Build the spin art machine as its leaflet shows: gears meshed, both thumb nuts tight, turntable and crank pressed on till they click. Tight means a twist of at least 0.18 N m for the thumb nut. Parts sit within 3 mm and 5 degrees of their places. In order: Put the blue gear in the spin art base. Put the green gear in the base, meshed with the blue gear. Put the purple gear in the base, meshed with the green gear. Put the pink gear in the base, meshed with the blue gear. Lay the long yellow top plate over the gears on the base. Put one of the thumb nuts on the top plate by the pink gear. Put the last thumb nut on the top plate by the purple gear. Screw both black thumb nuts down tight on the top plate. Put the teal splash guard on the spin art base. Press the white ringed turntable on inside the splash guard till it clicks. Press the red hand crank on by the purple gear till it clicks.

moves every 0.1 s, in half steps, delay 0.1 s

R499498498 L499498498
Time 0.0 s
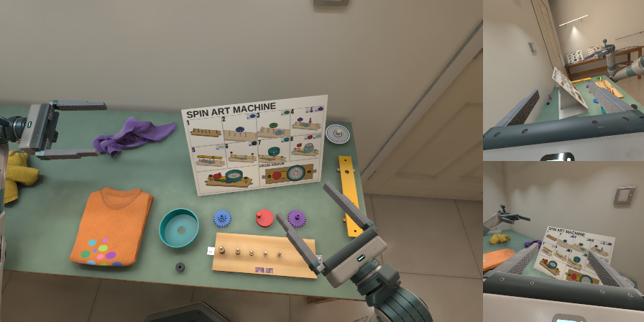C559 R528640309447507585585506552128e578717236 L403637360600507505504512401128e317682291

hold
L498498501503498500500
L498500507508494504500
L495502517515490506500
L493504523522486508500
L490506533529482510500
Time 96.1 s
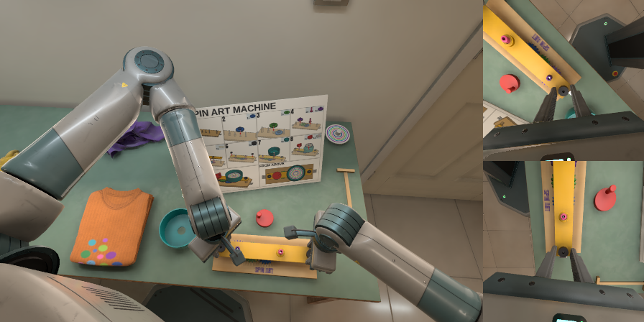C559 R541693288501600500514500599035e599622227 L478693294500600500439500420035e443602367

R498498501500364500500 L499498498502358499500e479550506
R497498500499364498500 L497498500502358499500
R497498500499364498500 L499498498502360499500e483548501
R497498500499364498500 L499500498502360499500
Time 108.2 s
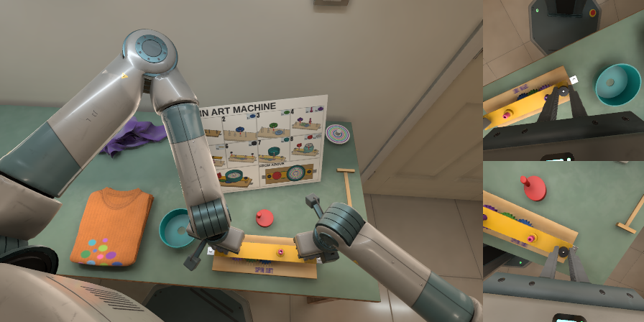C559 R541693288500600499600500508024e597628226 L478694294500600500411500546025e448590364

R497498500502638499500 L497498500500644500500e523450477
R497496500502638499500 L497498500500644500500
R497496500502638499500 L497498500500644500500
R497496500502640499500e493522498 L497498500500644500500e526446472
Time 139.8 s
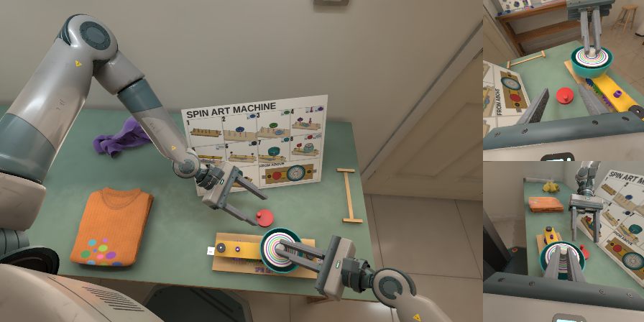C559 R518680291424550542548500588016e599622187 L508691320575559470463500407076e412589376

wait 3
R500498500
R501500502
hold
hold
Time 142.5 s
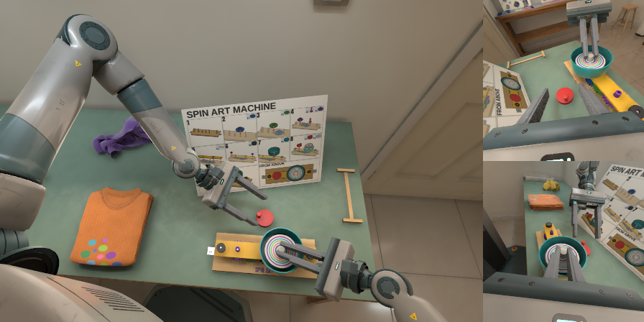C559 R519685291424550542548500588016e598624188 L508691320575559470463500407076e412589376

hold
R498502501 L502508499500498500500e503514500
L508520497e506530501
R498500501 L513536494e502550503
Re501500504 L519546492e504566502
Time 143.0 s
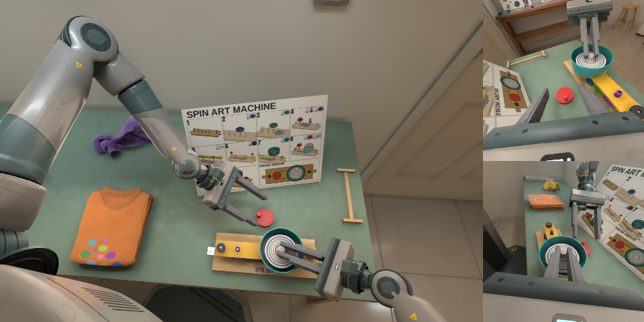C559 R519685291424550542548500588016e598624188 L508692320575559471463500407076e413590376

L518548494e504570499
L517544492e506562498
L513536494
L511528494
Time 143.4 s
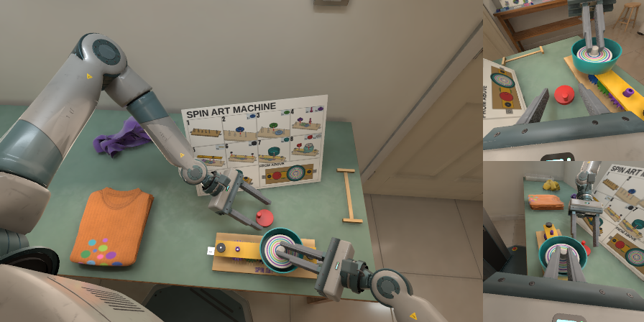C559 R519685291424550541548500588016e598624188 L512700319575559471464500407076e413600377

L506518498
L500510497
hold
L499500498500500500460
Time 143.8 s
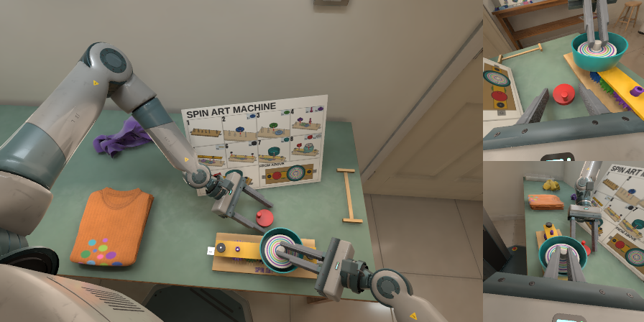C559 R519685291424550541548500588016e598624188 L513703319575559471464500407076e415604376

L497498500500500500460
L498498501500500500460
L498498501500500500490
L498498501500500500490
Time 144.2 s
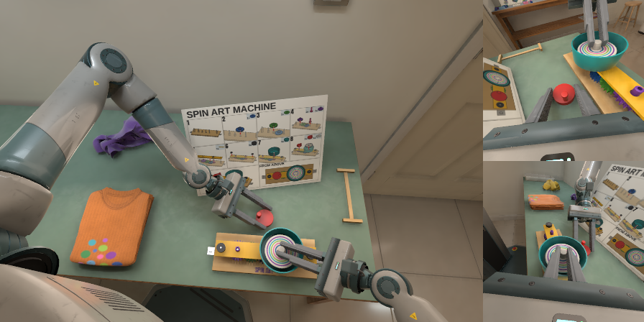C559 R519685291424550541548500588016e598624188 L513704319575559471464500407054e415605376

L499498498500500500490
hold
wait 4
R498504501
R498508501
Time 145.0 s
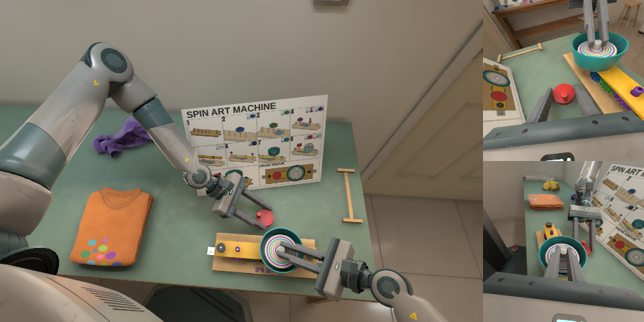C559 R519685291424550541548500588016e598624188 L513704318575559471464500407054e415604376

hold
hold
hold
R498504501 L498488501
R497502500500500497518 L497476500
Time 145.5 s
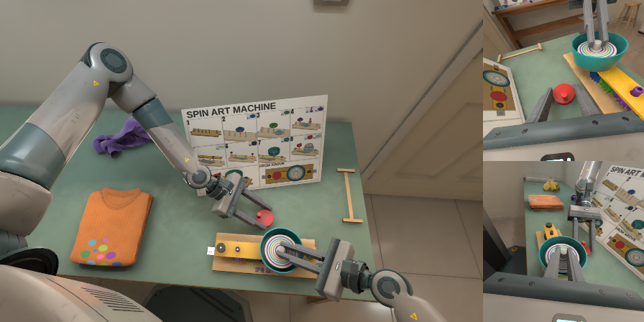C559 R519685291424550542548500588016e598624188 L513704318575559471464500407054e415604376

R497500500 L491454495500508500500
R497494500 L479436483500516500500
R502486496 L459426464500528500500
R507476492500502500500 L439426446500538500500
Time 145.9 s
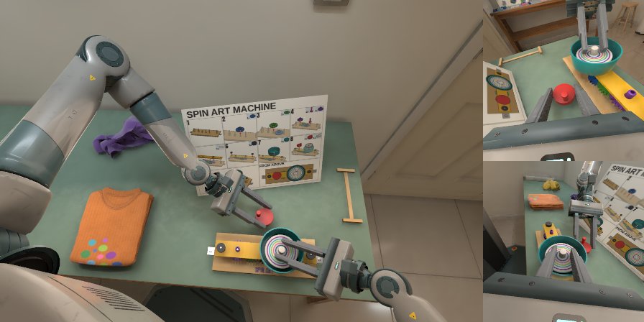C559 R519686291424550542548500588034e598624188 L513700318574559469462500407054e414599376

R515456490500504500500 L429434433499544498500
R527436489499508498500 L427442427499548498500
R543412494499516498500 L435450427499548498500
R558398503498524497500 L443456431500548500500
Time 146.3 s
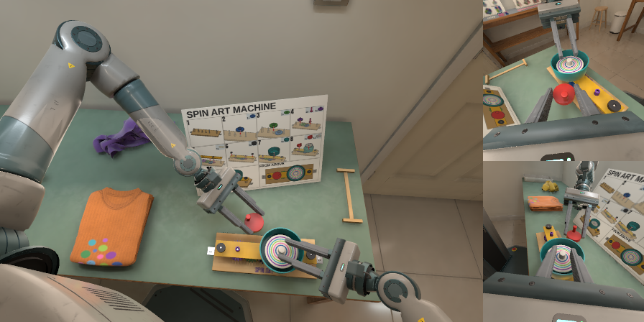C559 R521680290425550543550500587034e599620184 L503687309566559453442500419054e406592378

R569390509498530497500 L452462436500548500500
R575388517498534497500 L460470440500548500500
R580388524498538497500 L468480446500548500500
R582390527498540497500 L473492453500546500500
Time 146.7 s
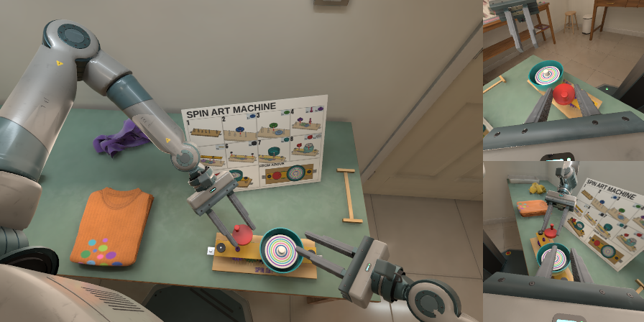C559 R532663291434553553562500578034e598610175 L494681298551559438422500437055e401593378

R585392530498542497500 L480514465498538501500
R583394531498544497500 L487532477498528501500
R580400531498544497500 L491536489499518498500
R574408529498542497500 L495530494499508498500
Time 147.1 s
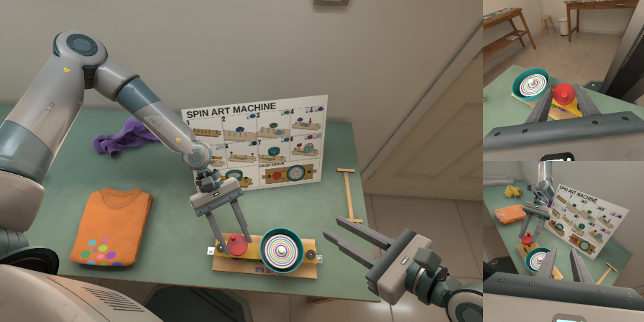C559 R546646296448555566579500562034e596603168 L491682292535559428410500456054e404599378

R564422523499536498500 L496518498
R552436517499530498500
R537454514499520498500
R523468510499514498500
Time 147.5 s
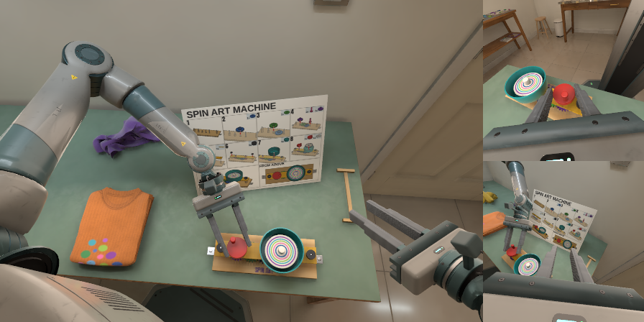C559 R557633300464557574590500544034e595599166 L491686291533559426408500460055e404604378

R512482506
R504490502
hold
hold
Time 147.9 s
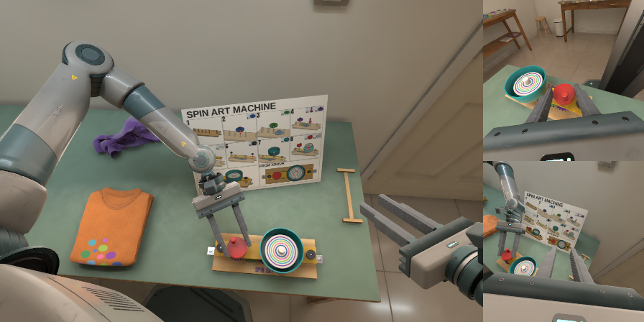C559 R561629301469557576592500538034e596599167 L491686291533559426409500460055e404604378

hold
L500504500
L503508500
L503512500
L500512500
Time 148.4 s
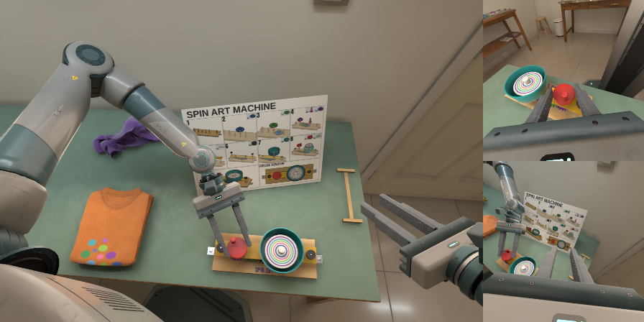C559 R561629301469557576592500538034e596599166 L491687291533559426409500460055e405605377

L498512501
L497512500
hold
hold
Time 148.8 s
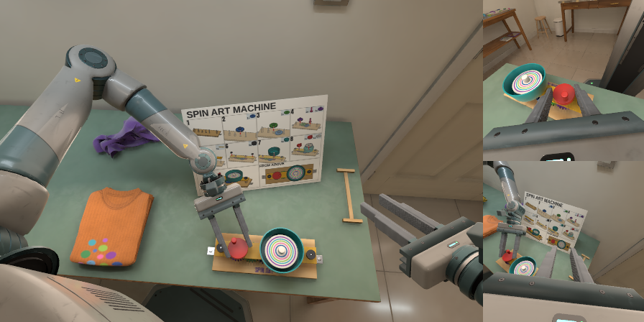C559 R561629301469557576592500538034e596599166 L491689291533559426408500460055e405607377

hold
hold
L499502498
L499506498
L499510498
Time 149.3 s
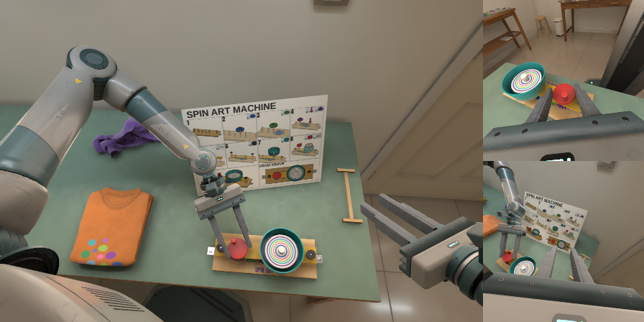C559 R561629301469557576592500538034e596599166 L491690291533559426409500460055e405607377

L499510498
hold
hold
hold
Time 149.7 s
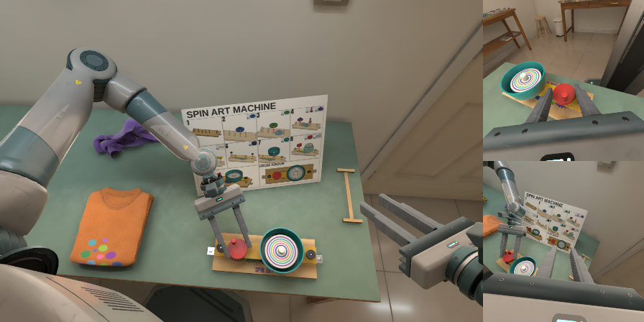C559 R561629301469557576592500538034e596599167 L491690291533559426408500460055e405608377

L499504498
L499500498
R497498500 L499496498
L499492498
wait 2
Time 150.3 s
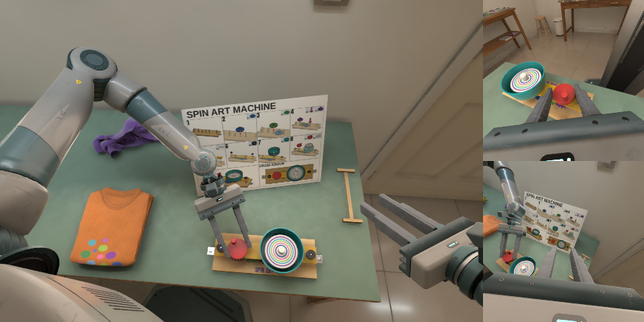C559 R561629301469557576592500538034e596599166 L491690291532559426409500460055e405608377

hold
L499500498500500500500
L499504498
hold
L499504498
hold
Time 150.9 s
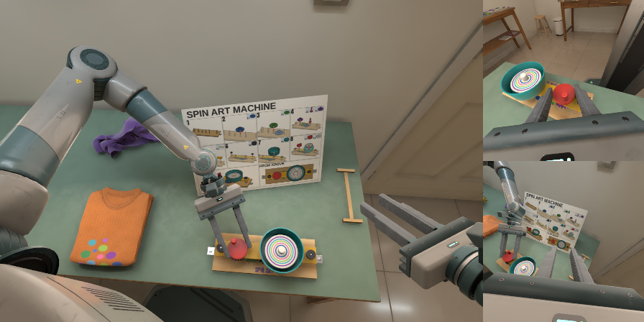C559 R561629301469557576592500538034e596599166 L491690291532559426408500460055e405607377

hold
L499502498500500500522
hold
L499500498
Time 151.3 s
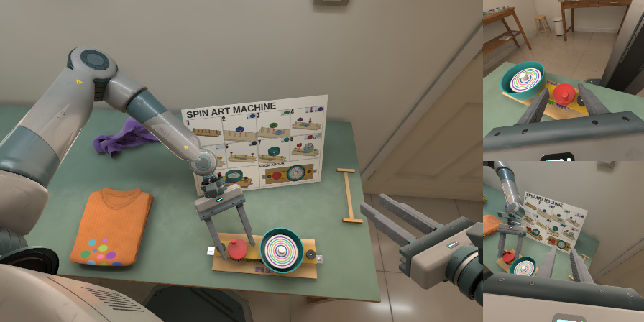C559 R561629301469557576592500538034e596599166 L491691291532559426408500460077e405608377

hold
L497492502
L494482505
L491464515
L487440523e471458505
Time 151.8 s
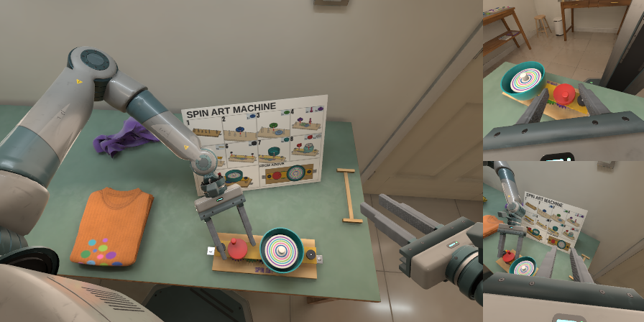C559 R561629301469557576592500538034e596599166 L491690291532559426408499460077e405607377

L481422538502492499500e447440507
Re504496502 L473410552500478497500e414426501
L459410571499466498500
L447412585499456498500
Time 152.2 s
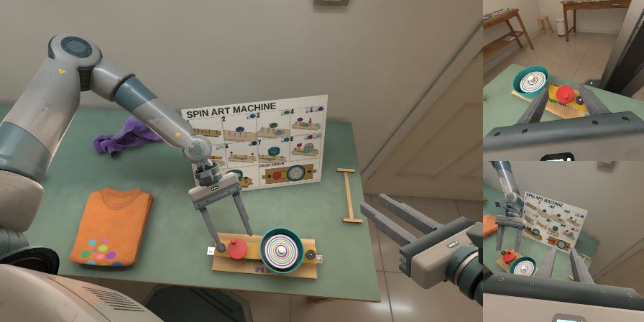C559 R561629301469557576592500538034e596599167 L489679297535560428410500456077e398598378

L436420596499454498500
L431426603499452498500
L428432605499454498500
L426434607500454500500
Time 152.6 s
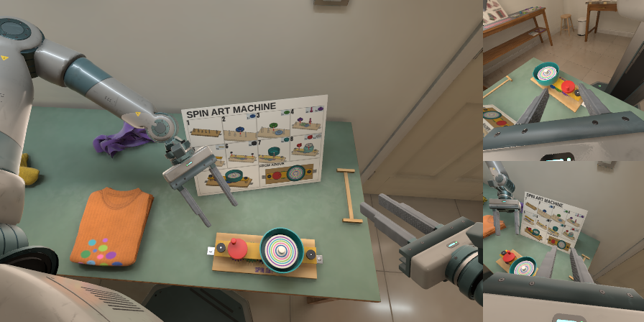C559 R561629301469557576592500538034e595598166 L480666312553559439424501435077e372587375

L425436608500454500500e329492429
L423438609500452500500e333518418
L422442610499452498500e342536410
L420444612499450498500e359542405
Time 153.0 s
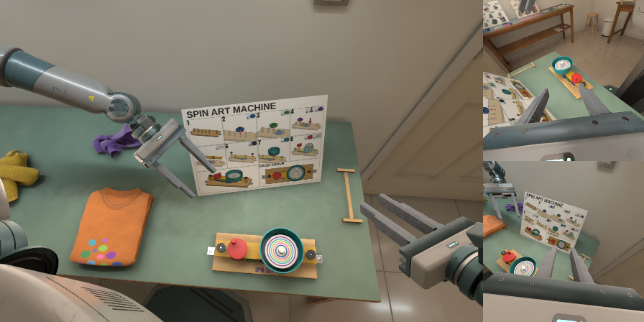C559 R561629301469557576592500538034e595598166 L468655330567559455444501417077e343585364

L420444612500450500500e373540404
L422446610500450500500
L422446610500450500500
L423448609500450500500
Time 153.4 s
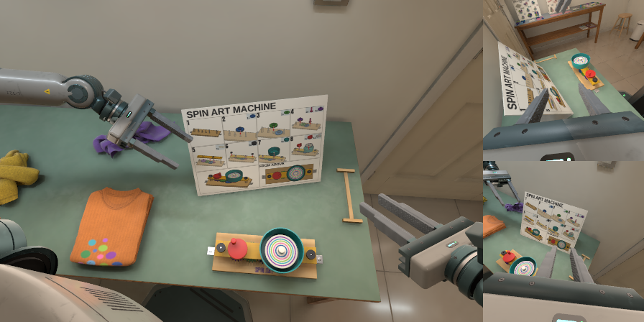C559 R560629301469557576592500538034e596598166 L455646348577558475469500405077e321591349

L422448608500450500500
L422450605500450500500
L422452605502450499500
L423452602502452499500
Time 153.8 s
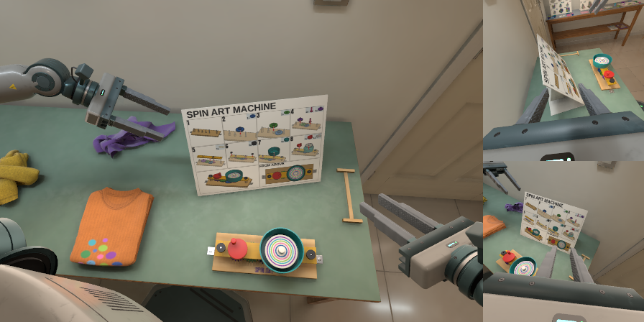C559 R560629301469557576592500538034e596598167 L443638366581558497497500400077e309597335

L429456594502456499500
L438460580500464500500
L452470561500472500500
L467478542500480500500
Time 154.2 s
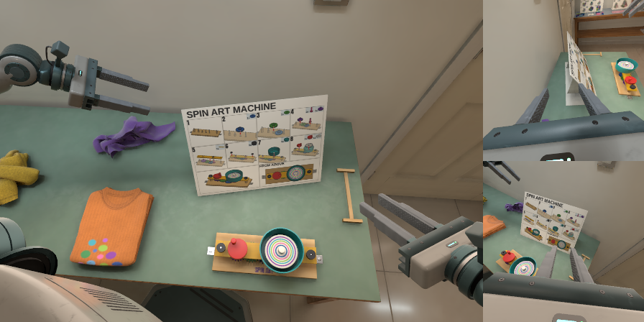C559 R560629301469557576592500538034e596598167 L431631382580557518521500402077e304601328

L480486523
L489494511
L495496504
hold
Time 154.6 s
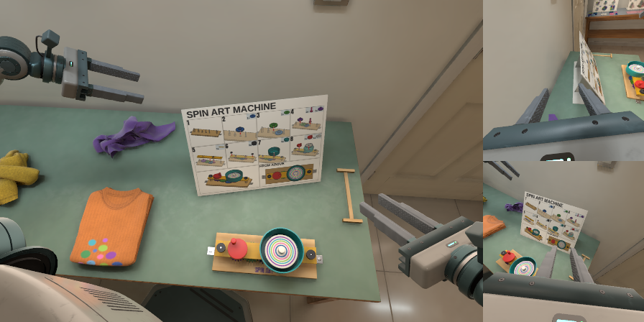C559 R560629301469557576592500538034e596598167 L427629387578558524530500405077e303601326

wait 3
L500498497
L502498496
hold
hold
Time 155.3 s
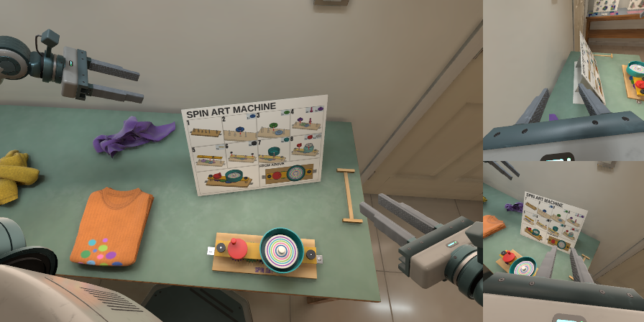C559 R560629301469557576592500538034e596598167 L427629387578558525530500405077e303601326

hold
hold
hold
hold
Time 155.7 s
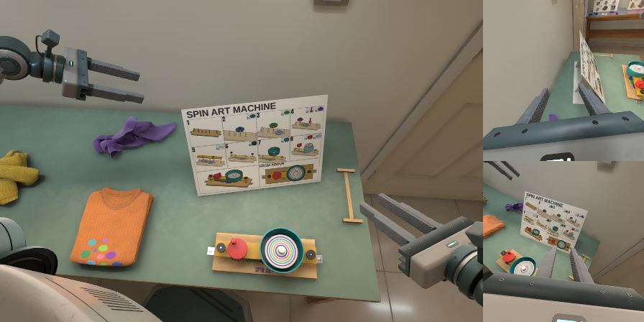C559 R560629301469557576592500538034e596598167 L427629387578558525530500405077e303601326

hold
hold
hold
hold
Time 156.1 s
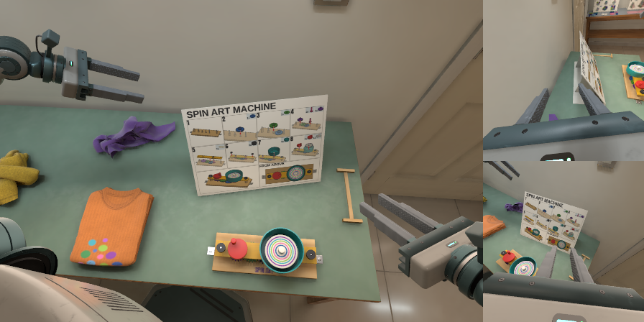C559 R560629301469557576592500538034e596598167 L427629387578558525530500405077e303601326

done
